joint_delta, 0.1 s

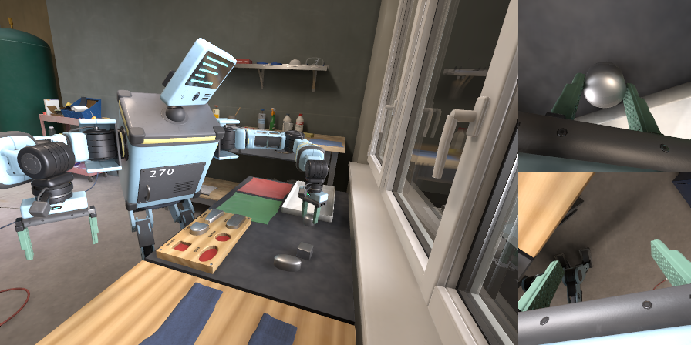R joints 130 75 -88 121 -85 96 -134, 429 -367 123, 0 0 -100, 0 -100 0, 110. L joints 125 68 -100 101 88 -81 -57, 505 414 29, 0 1 -100, -100 0 0, 49. Torso joints 294. Base. Camera 1093 -316 488, -76 58 -30, 59 80 7

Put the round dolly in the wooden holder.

L508502506503505488501490 B500500500
